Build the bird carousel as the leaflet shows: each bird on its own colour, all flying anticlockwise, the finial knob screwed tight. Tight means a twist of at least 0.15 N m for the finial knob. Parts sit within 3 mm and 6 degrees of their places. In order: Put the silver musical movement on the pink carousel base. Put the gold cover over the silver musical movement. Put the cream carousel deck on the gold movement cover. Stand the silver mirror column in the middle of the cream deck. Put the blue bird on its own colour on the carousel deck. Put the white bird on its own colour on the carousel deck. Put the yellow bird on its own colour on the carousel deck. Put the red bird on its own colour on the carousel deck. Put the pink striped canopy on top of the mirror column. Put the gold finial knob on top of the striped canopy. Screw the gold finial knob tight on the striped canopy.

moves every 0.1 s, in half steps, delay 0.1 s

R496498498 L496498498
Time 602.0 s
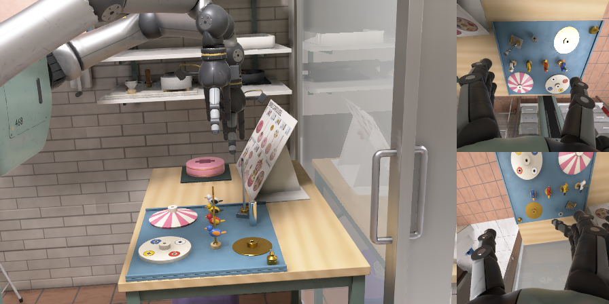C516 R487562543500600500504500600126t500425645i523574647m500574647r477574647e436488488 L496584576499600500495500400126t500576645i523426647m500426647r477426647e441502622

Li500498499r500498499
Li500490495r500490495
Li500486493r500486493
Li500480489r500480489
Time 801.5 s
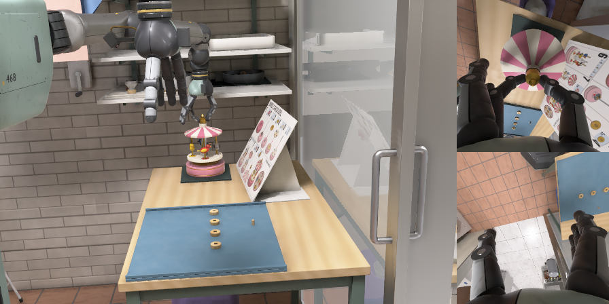C516 R465538468500600500512500599126t500425645i523574647m500574647r477574647e412450415 L470593704499600499598501520018t500519644i523422645m500483646r477422645e419505653

L495496496501522497500
L495496496499522498500
L498496497500524500500
L498498497502524499500
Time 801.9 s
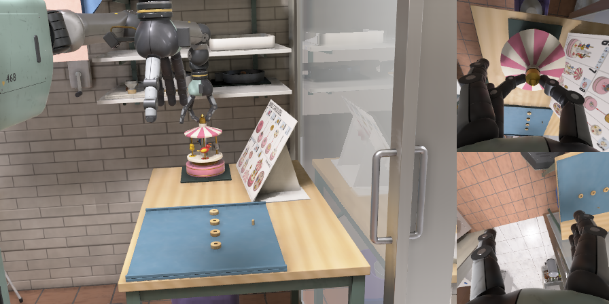C516 R465538468500600500512500599126t500425645i523574647m500574647r477574647e412450415 L470593704500600499600500504018t500519644i523422645m500483646r477422645e418505653

L498496497502522499500
L496496498500522500500e508494497
L496496498500522500500
hold
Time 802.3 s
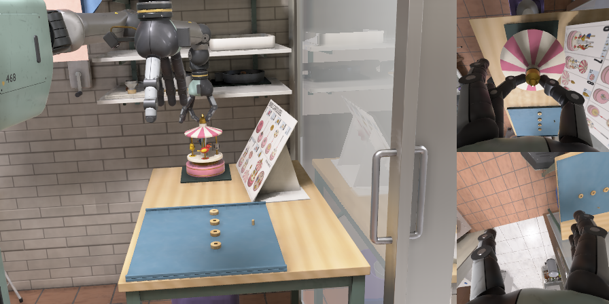C516 R465538468500600500512500599126t500425645i523574647m500574647r477574647e412451415 L470593704499600500599501486018t500519644i523422645m500483646r477422645e418504654

L498498497499504498500
hold
hold
hold
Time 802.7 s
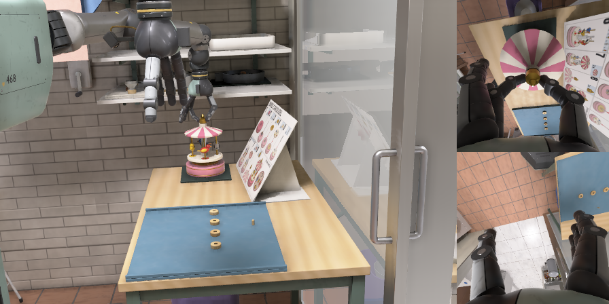C516 R465538468500600500512500599126t500425645i523574647m500574647r477574647e412451415 L470593704500600499598500482018t500519644i523422645m500483646r477422645e418504654

L496496498
L496496498502506499500
L496496498502514499500
L497496495500520500500
L498496497500524500500
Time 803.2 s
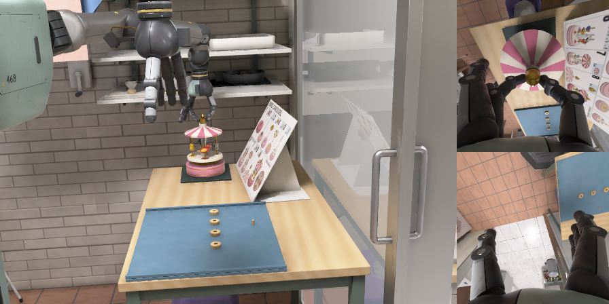C516 R465538468500600500512500599126t500425645i523574647m500574647r477574647e412451415 L470593704500600500597500476018t500519644i523422645m500483646r477422645e417504654

L498496497500524500500
L498496497499522498500
L498496497501524497500
L496496498502524499500
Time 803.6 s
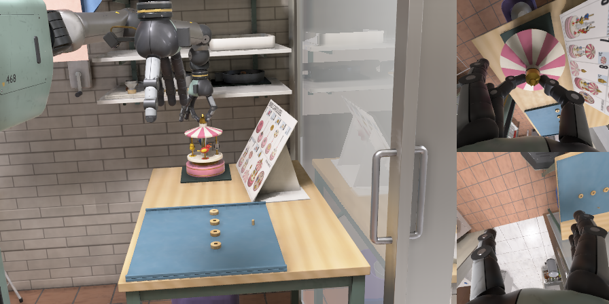C516 R465538468500600500512500599126t500425645i523574647m500574647r477574647e412451415 L470593704500600499591500459018t500519644i523422645m500483646r477422645e417503654

L496496498500522500500
L498496497500522500500
L498496497500518500500
hold
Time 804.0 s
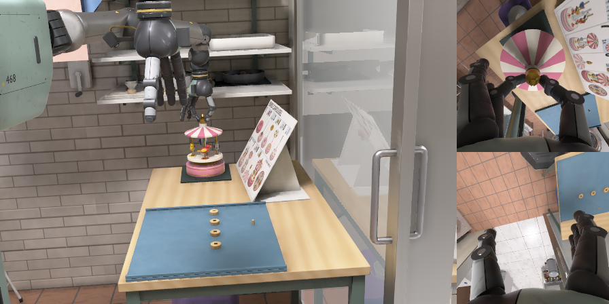C516 R465538468500600500512500599126t500425645i523574647m500574647r477574647e412451415 L470593704499600500583500444018t500519644i523422645m500483646r477422645e418503654

hold
hold
hold
L495496496501510497500
L497496495501520497500
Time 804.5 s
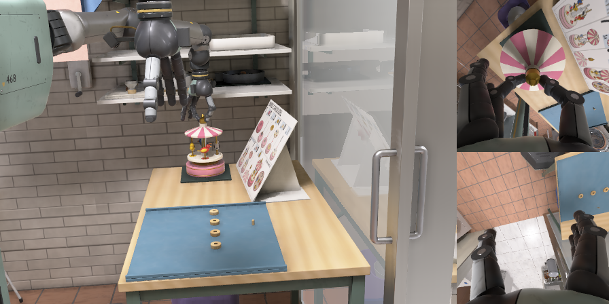C516 R465538468500600500512500599126t500425645i523574647m500574647r477574647e412451415 L470593704500600500580500440018t500519644i523422645m500483646r477422645e417503654

L498496497499522498500
L498496497500522500500
L498496497500524500500
L498496497500522500500
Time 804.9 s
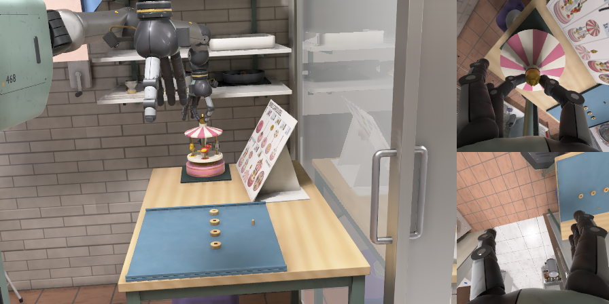C516 R465538468500600500512500599126t500425645i523574647m500574647r477574647e412451415 L470593704500600500570500429018t500519644i523422645m500483646r477422645e417503654

L498496497500516500500
L495496496499512498500
hold
hold
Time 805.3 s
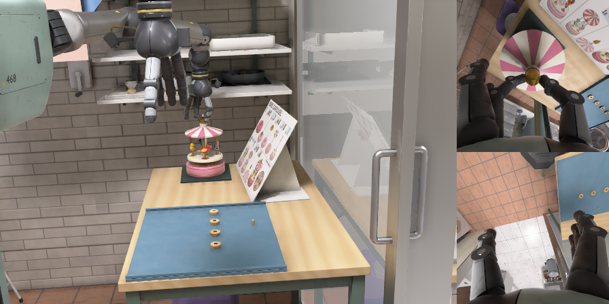C516 R465538468500600500512500599126t500425645i523574647m500574647r477574647e412451415 L470593704500600499561499421018t500519644i523422645m500483646r477422645e417503654

hold
hold
L498496497500498500500t500483494m500525489
L498496497500494500500t500501500m500501500
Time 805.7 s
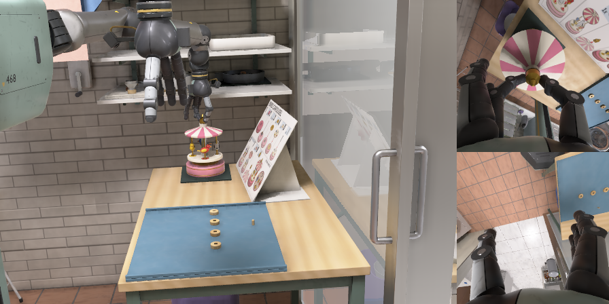C516 R465538468500600500512500599126t500425645i523574647m500574647r477574647e412451415 L470593704500600499562500422019t500519644i523422645m500482646r477422645e418503654

L498496497500482500500m500500501
L495498496500464500500m500500499
L495498496500434500500t500500499m500500499
L496498498500406500500t500501499i500498499m500500499r500498499
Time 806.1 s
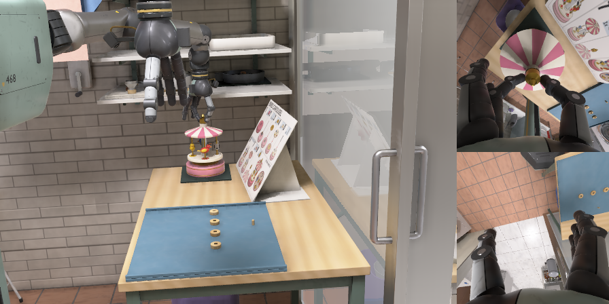C516 R465538468500600500512500599126t500425645i523574647m500574647r477574647e412451415 L470593703500600499587500451024t500521644i523422645m500479646r477422645e418503654

L496498498500392500500t500504500m500498500
L496496498500390500500m500497500
L498496497500390500500
L497498495500400500500t500501500i500490495r500490495
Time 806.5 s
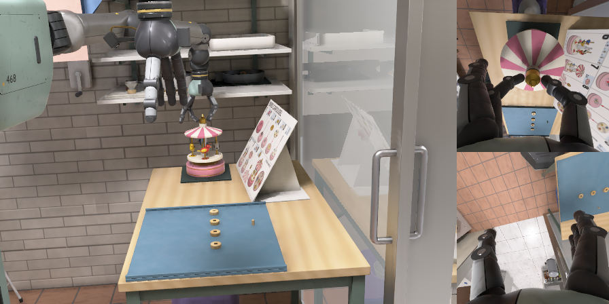C516 R465538468500600500512500599126t500425645i523574647m500574647r477574647e412451415 L470593704500600499595500530029t500524644i523420645m500477646r477420644e418505653

L497498495500438500500t500501500i500486492r500487493
L495496496500478500500i500483489r500483490
Li500487490r500486490
Lr500490492
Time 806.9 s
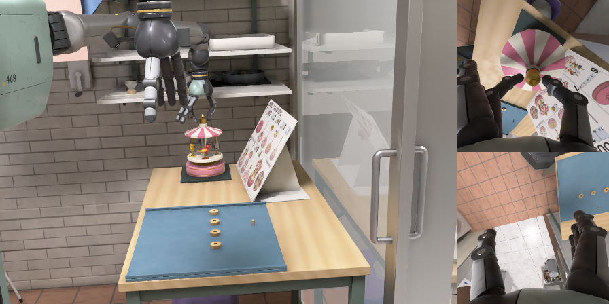C516 R465538468500600500512500599126t500425645i523574647m500574647r477574647e412451415 L470593703500600499588500547030t500525644i523404635m500477646r477404634e418506654

Li500494495
Lr500497497
L496498498
L496500498r500499499
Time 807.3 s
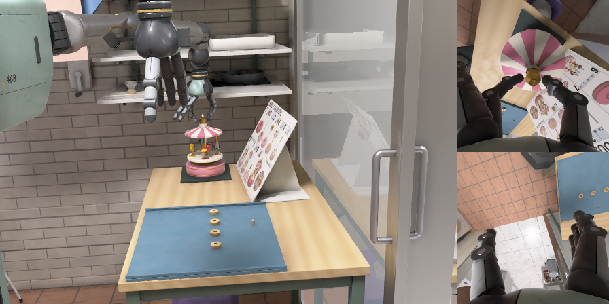C516 R465538468500600500512500599126t500425645i523574647m500574647r477574647e412451415 L470593704500600499588500547030t500525644i523398629m500477646r477399630e418506653

hold
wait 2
Lt500498500m500503500
Lt500494500m500506500
Lt500491500m500509500
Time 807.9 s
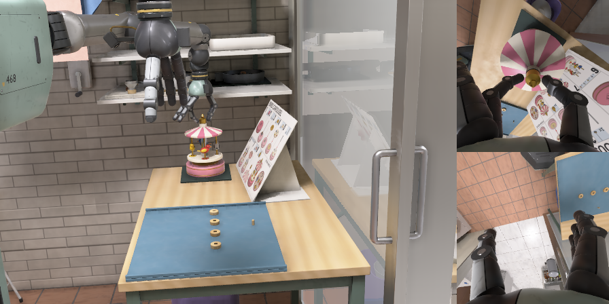C516 R465538468500600500512500599126t500425645i523574647m500574647r477574647e412451415 L470593704500600499588500547027t500523644i523398629m500479646r477398629e418506653

Lt500489500m500511500
Lt500496498m500508497r500500501
Lt500485493i500503502m500526487r500502502
Lt500474485i500506505m500541473r500506505
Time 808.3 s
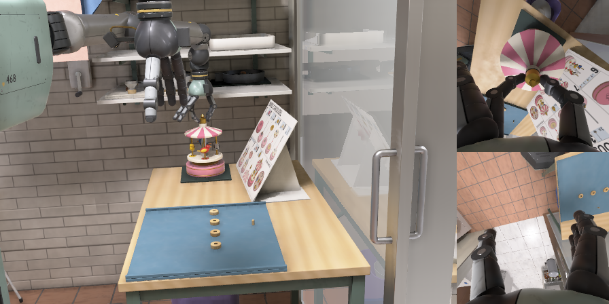C516 R465538468500600500512500599126t500425645i523574647m500574647r477574647e412451415 L470593704500600499588500547020t500520645i523399630m500482647r477398629e418506653

Lt500470484i500506505m500543471r500506505
Lt500469483i500506505m500544470r500506505
Lt500470484i500506505r500506505
Li500507505r500507505
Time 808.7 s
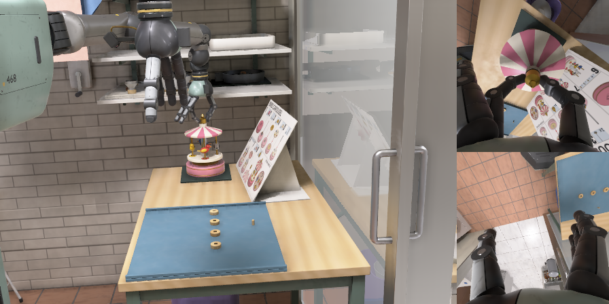C516 R465538468500600500512500599126t500425645i523574647m500574647r477574647e412451415 L470593704500600499588500547018t500519644i523406636m500483646r477405635e418506654

Li500506504r500507504
Lr500507504
Li500504502r500507504
Li500504502r500507504
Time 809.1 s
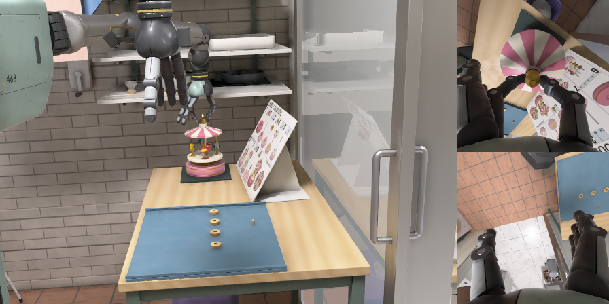C516 R465538468500600500512500599126t500425645i523574647m500574647r477574647e412451415 L470593704500600499588500547018t500519644i523412640m500483646r477413641e418506654

L495492496i500505503r500507504
Li500505503r500506503
hold
hold
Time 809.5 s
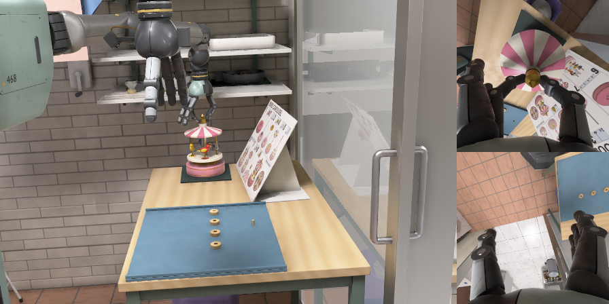C516 R465538468500600500512500599126t500425645i523574647m500574647r477574647e412451415 L470593704500600499588500547018t500519644i523418644m500483646r477421645e418506654

L495492493500510500500
L495492493500518500500e506492498
L497494495502518499500
L497494495502516499500
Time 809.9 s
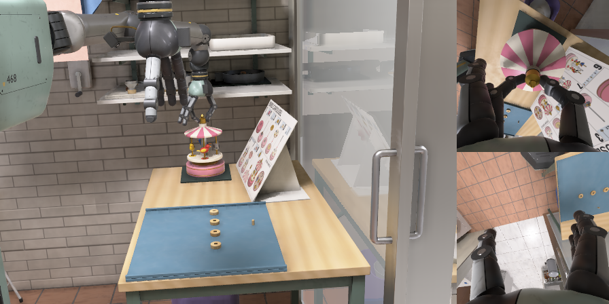C516 R465538468500600500512500599126t500425645i523574647m500574647r477574647e412451415 L470593704500600499593500538018t500519644i523418644m500483646r477421645e417505654

hold
L495492496
hold
hold
L495494496500510500500
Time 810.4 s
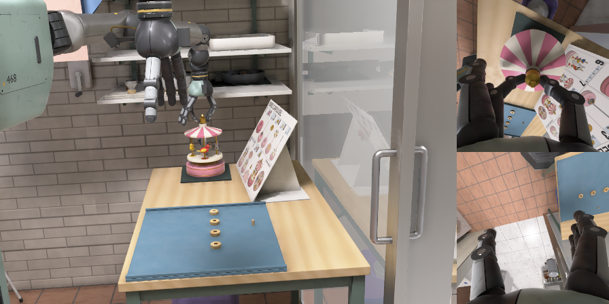C516 R465538468500600500512500599126t500425645i523574647m500574647r477574647e412451415 L470593704500600500594500534018t500519644i523418644m500483646r477421645e417505654

L495494496500520500500
L497492495500524500500
L497492495500524500500
L497494495500522500500
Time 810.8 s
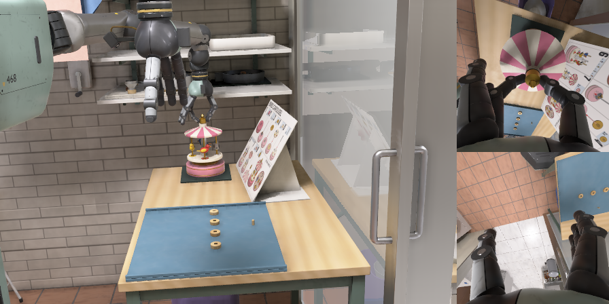C516 R465538468500600500512500599126t500425645i523574647m500574647r477574647e412451415 L470593704500600499598500518018t500519644i523418644m500483646r477421645e417505654

L495494496500522500500
L495492496502522499500
L497492495502522499500
L497494495500524500500
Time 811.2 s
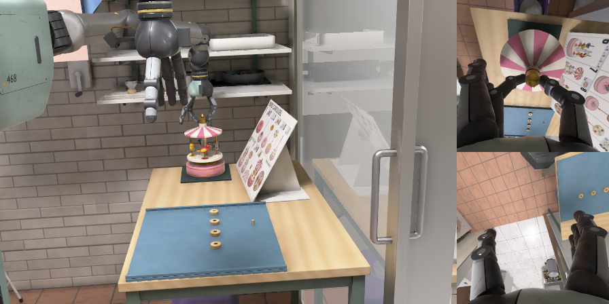C516 R465538468500600500512500599126t500425645i523574647m500574647r477574647e412451415 L470593704500600500600500502018t500519644i523418644m500483646r477421645e417504654

L496494498500522500500
L495492496500514500500
L497492495
hold
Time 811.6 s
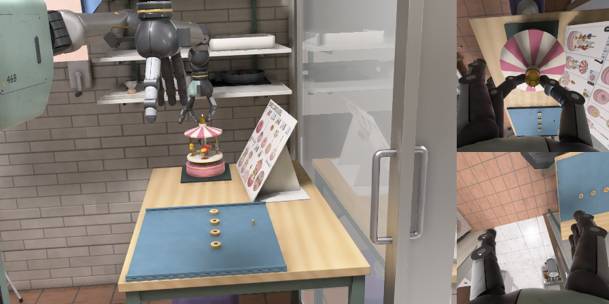C516 R465538468500600500512500599126t500425645i523574647m500574647r477574647e412451415 L470593704500600499600500491018t500519644i523418644m500483646r477421645e417504654

hold
L495494496500510500500
L497494495500520500500
L497492495502522499500
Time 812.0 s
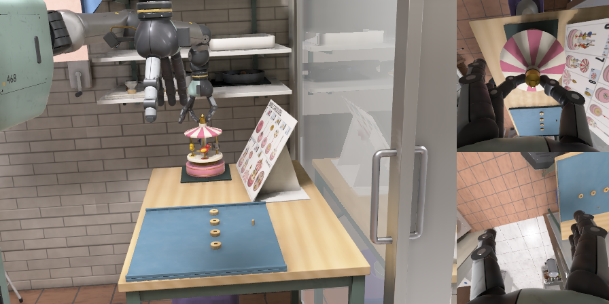C516 R465538468500600500512500599126t500425645i523574647m500574647r477574647e412451415 L470593704500600499599500484018t500519644i523418644m500483646r477421645e418504654

L497492495502522499500
L495494496500522500500
L495494496500524500500
L495492496500524500500
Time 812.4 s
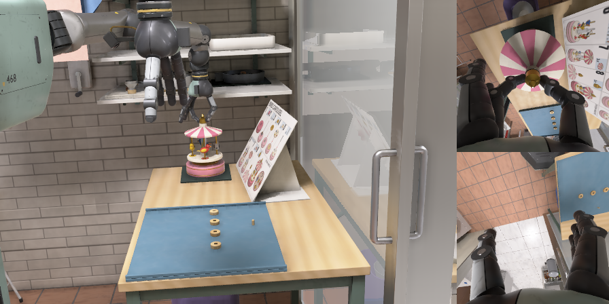C516 R465538468500600500512500599126t500425645i523574647m500574647r477574647e412451415 L470593704500600500594500467018t500519644i523418644m500483646r477421645e417504654

L495492496500522500500
L497492495500522500500
L497494495500522500500
L497494495502514499500
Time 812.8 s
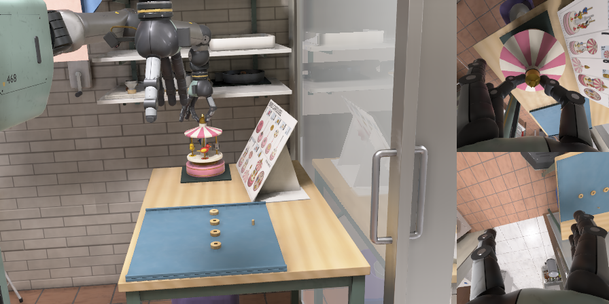C516 R465538468500600500512500599126t500425645i523574647m500574647r477574647e412451415 L470593704499600499587500451018t500519644i523418644m500483646r477421645e418504654

hold
L495492496499500498500
hold
hold
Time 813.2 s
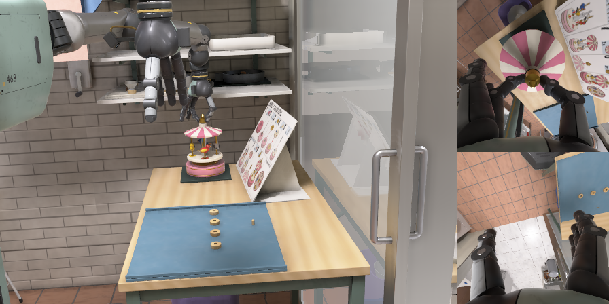C516 R465538468500600500512500599126t500425645i523574647m500574647r477574647e412451415 L470593704500600499586499450018t500519644i523418644m500483646r477421645e417503654

hold
hold
L498494497500510500500
L496494498500520500500
L495492496502522499500
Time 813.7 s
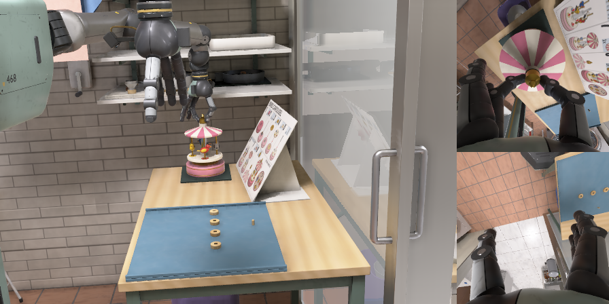C516 R465538468500600500512500599126t500425645i523574647m500574647r477574647e412451415 L470593704500600499582500443018t500519644i523418644m500483646r477421645e418504654

L497492495502522499500
L495492496500524500500
L495494496500524500500
L497494495500522500500
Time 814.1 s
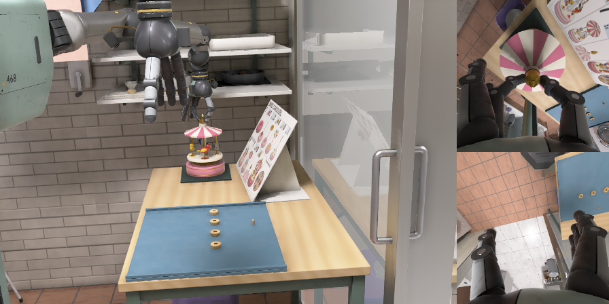C516 R465538468500600500512500599126t500425645i523574647m500574647r477574647e412451415 L470593704500600499570500429018t500519644i523418644m500483646r477421645e417503654

L497492495500522500500
L497492495502524499500
L497492495502522499500
L495492496500512500500
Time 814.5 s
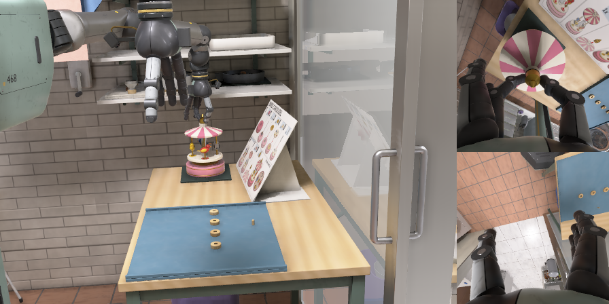C516 R465538468500600500512500599126t500425645i523574647m500574647r477574647e412451415 L470593703500600500558500418018t500519644i523418644m500483646r477421645e416503654

hold
hold
hold
hold
Lt500477490m500536480r500501500
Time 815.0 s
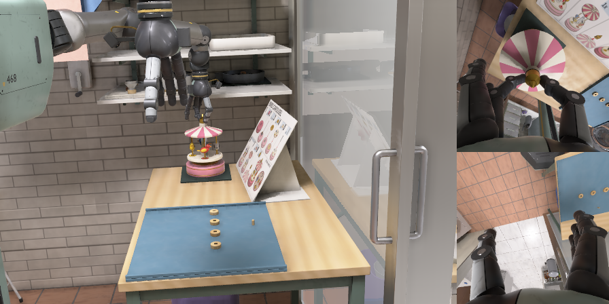C516 R465538468500600500512500599126t500425645i523574647m500574647r477574647e412451415 L470593704500600499557500418018t500519644i523418644m500483646r477421645e417503654

L495494496500494500500t500492497m500514495
L495494496500482500500t500501500m500500501r500499500
L497494495500466500500m500499500r500499500
L498494497500434500500
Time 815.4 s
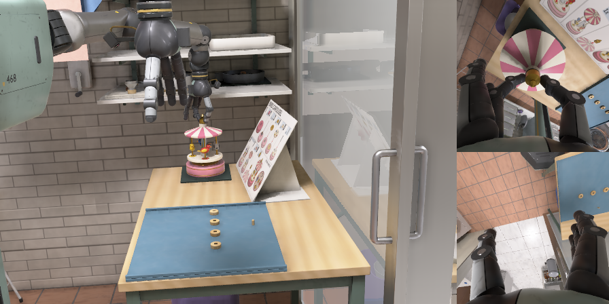C516 R465538468500600500512500599126t500425645i523574647m500574647r477574647e412451415 L470593703499600499568500427023t500521644i523418644m500480647r477421645e417503654

L496496498500404500500t500500499m500500499
L496496498500392500500t500503500m500499499
L496498498500390500500m500499499e504502499
L495498496500390500500t500503500m500499499
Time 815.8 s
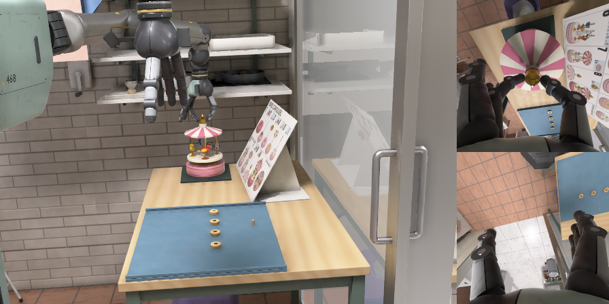C516 R465538468500600500512500599126t500425645i523574647m500574647r477574647e412451415 L470593704500600499600500494026t500523644i523418644m500479646r477421645e418504654

L495496496500398500500t500501500
L495496496500438500500i500491495m500498500r500490495
L498496497500480500500t500501501i500485491m500498501r500486492
Li500486490r500486492
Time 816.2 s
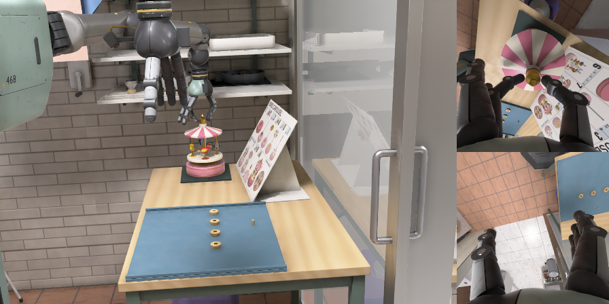C516 R465538468500600500512500599126t500425645i523574647m500574647r477574647e412451415 L470593704500600499591500542029t500524644i523411640m500477646r477413641e418505654

Li500492494r500489492
Lt500501500i500495496r500491493
Li500495496r500493494
L495498496r500492493
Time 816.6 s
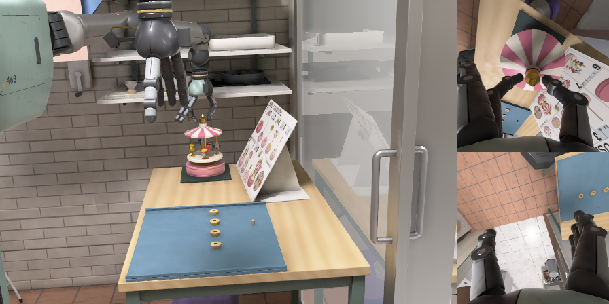C516 R465538468500600500512500599126t500425645i523574647m500574647r477574647e412451415 L470593704500600499591500542031t500525645i523405636m500476647r477403634e418505654

Li500496497
L496498498i500496497
Li500496497
Li500496496
